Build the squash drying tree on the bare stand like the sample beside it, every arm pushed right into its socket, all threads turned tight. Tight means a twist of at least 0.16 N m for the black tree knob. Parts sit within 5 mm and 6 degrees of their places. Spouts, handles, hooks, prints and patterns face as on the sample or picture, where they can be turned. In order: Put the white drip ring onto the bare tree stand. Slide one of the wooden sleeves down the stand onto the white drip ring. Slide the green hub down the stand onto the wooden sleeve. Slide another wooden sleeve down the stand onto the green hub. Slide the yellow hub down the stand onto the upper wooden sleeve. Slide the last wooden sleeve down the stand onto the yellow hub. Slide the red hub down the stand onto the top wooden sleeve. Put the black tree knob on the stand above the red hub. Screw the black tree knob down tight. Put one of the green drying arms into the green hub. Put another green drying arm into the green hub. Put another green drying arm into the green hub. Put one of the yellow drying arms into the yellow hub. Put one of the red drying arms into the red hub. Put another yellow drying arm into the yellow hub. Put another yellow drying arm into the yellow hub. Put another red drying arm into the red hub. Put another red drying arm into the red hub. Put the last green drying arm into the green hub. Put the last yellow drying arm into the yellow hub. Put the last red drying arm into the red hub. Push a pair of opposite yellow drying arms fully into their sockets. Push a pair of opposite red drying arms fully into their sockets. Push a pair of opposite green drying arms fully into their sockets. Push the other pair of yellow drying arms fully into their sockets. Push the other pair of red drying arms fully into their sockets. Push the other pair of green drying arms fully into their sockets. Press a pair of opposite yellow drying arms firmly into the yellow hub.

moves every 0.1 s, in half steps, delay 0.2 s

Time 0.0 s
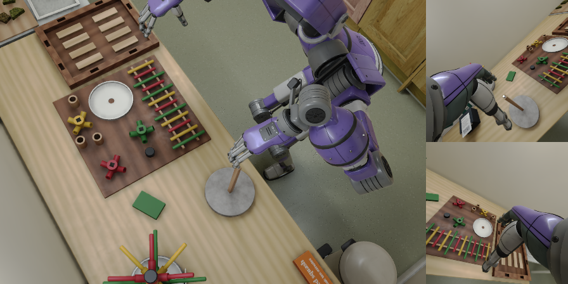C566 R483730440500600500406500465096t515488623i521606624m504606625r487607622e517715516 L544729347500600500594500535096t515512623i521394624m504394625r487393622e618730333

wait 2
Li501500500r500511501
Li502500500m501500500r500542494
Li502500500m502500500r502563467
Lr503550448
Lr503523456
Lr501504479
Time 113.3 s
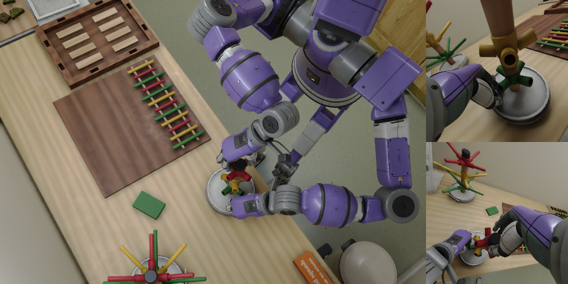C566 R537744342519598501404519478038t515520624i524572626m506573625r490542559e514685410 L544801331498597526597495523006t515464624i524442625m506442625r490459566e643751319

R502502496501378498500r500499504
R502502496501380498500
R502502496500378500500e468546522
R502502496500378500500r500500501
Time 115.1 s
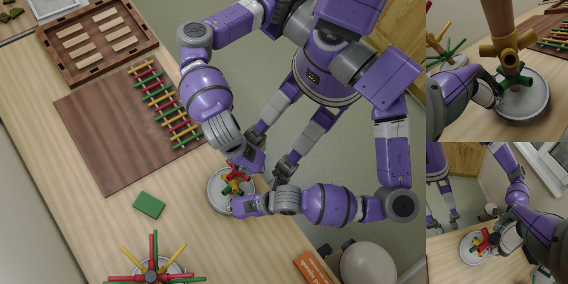C566 R538744343483598508595519473037t515521625i524573626m506572625r490540566e505708410 L544801331498597526597495523006t515464624i524442625m506442625r490459566e642751319

hold
hold
R498502499t500504500i500496500m500498501
R498502499500506500500t500506500i500494500m500496501
R499502497500524500500t500506500i500494500m500495500
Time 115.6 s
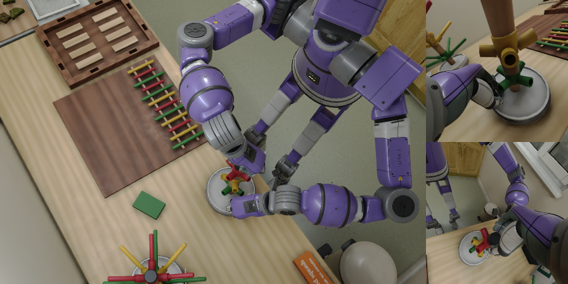C566 R538744342483598508594519473036t515521625i524573626m506572625r490540566e505708410 L544801331498597526597495523006t515464624i524442625m506442625r490459566e643751319

R497502496500546500500t500500499i500494500m500494500
R497502496500578500500i500494500m500494500e475480539
R497502494500606500500t501503499i500498499m500499499
R494500494500618500500t502513498i499496498m500497498r500500499 Lm500482507
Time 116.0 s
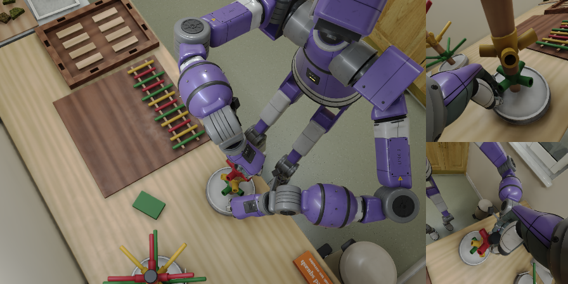C566 R538744342485598512585519451028t514523625i524566626m506567626r490540566e503708413 L544801331498597526597495523006t515464624i524442625m506442625r490459566e642751319

R493500496498620499500t503522495i498493497m500493496r500500497
R495500497498620499500t503526493i498489497m499489496e504444522
R495500497499622497500t503524493i498488497r500500497
R495500497501624498500r500500497e531436494
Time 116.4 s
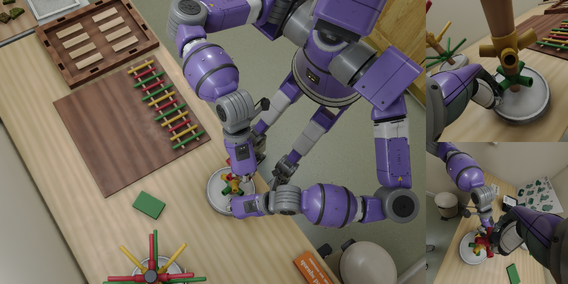C566 R538744342499598519520519404025t515526624i524566625m507566625r490540564e499700421 L544801331498597526597495523006t515464624i524442625m506442625r490459566e643751319

R495502497500624500500i498487496r500500497
R495502497500624500500r500500497
R496500500500622500500e553466456 Lm501482506
R496500500500624500500r500501497
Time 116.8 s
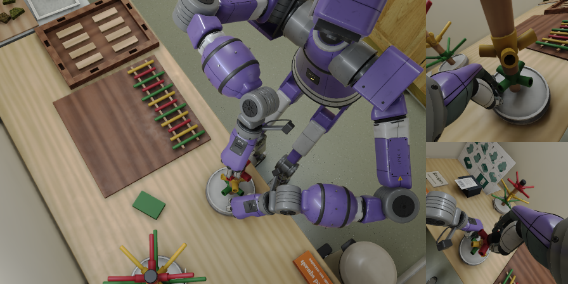C566 R537744342515598513438519424024t514526624i524565625m506566625r490540561e504688420 L544801331498597526597495523006t515464624i524442625m506442625r490459566e642751319

R497502501500624500500e560478450
R497500501500620500500
R497500501501622498500t502523493r500501498 Lm501483507
R499500502501624498500e528544447
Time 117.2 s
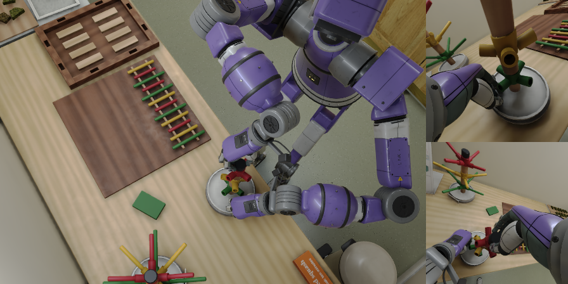C566 R537744342519598496402519499024t514526624i524565625m506566625r490541557e516682411 L544801331499597526597495523007t515464624i524442625m506441625r490459566e643751319

R499502502501612498500
R500502500501572498500e509534475
R500500500500530500500
hold
